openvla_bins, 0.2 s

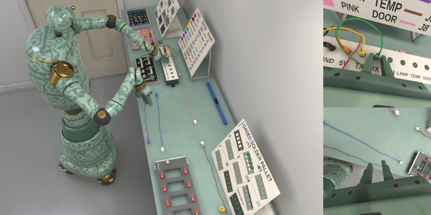R -74 -26 1780, 35 73 59, 66 25 -71, 26. L 39 -340 2210, 71 37 59, 18 72 -67, 22. Base. Camera 1448, -5 -68 -73

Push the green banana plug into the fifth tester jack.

128 128 128 128 128 128 60 128 128 128 128 128 128 59 128 128 128
